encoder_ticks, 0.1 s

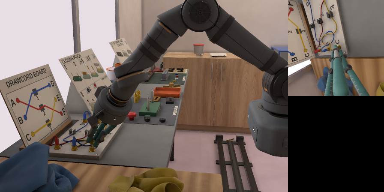R joints -78 73 45 96 -76 27 124, 642 88 58, 50 -34 -80, -82 -48 -31, 15. Torso joints 699. Base. Camera 297 1024 457, 18 -95 -25, -98 -19 0
1165,2876,2564,3137,1179,2361,3461,15,699,0,0,2048

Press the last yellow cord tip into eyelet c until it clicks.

1152,2892,2578,3130,1163,2353,3478,0,699,0,0,2048
